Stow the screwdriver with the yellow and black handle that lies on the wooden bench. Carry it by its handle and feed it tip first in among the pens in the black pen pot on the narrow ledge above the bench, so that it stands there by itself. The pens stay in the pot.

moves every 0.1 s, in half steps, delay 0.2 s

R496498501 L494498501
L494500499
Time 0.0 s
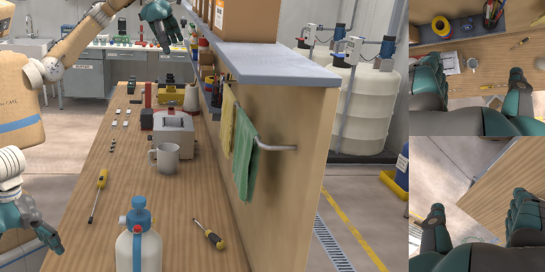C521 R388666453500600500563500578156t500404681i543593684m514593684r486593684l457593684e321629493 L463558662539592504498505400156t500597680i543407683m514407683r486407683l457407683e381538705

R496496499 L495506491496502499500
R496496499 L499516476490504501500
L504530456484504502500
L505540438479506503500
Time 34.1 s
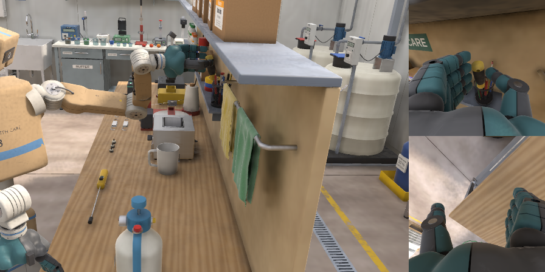C521 R388692452500600500562500578156t500404681i543593684m514593684r486593684l457593684e321656493 L499571644589502546546503411042t500538680i543470684m514470684r486470684l457470684e427631666

L420498463506500487500t500512500
L414504462508500483500t500506500
L414506462511498479500t500501500i500498500m500498500r500498500l500498500
L424504469509498479500
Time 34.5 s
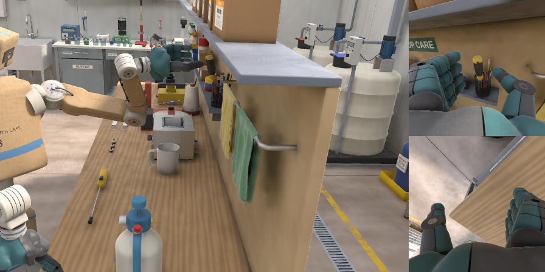C521 R388692452500600500563500578156t500404681i543593684m514593684r486593684l457593684e321656493 L484571636589493545545504411079t500555681i543450683m514450683r486450683l457450683e426641656

L435504475508498483500
L452502483506498487500
L467500489503498490500t500499500
L482498496
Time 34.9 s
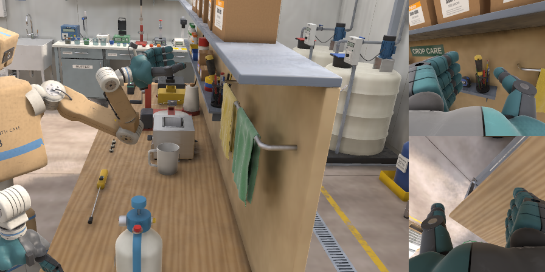C521 R388692452500600500562500578156t500404681i543593684m514593684r486593684l457593684e321656493 L469573629587479544546504411081t500556681i543449683m514449683r486449683l457449683e421656643

hold
hold
hold
hold
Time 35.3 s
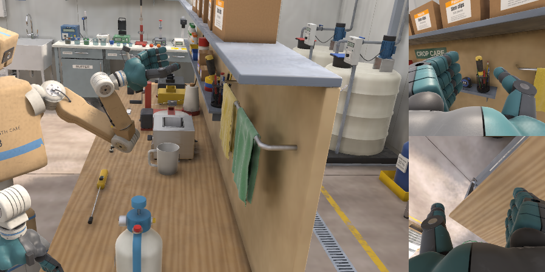C521 R388692452500600500562500578156t500404681i543593684m514593684r486593684l457593684e321656493 L466573628586475544546503412081t500555681i543449683m514449683r486449683l457449683e420658640

hold
hold
hold
hold
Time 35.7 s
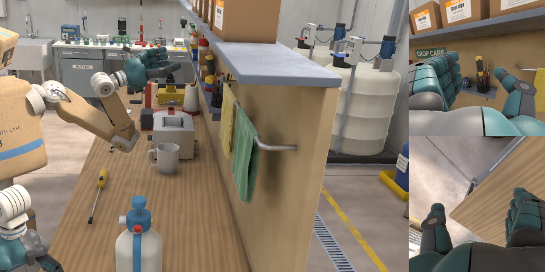C521 R388692452500600500562500578156t500404681i543593684m514593684r486593684l457593684e321656493 L466573628586475544547503412081t500555681i543449683m514449683r486449683l457449683e420658640

hold
hold
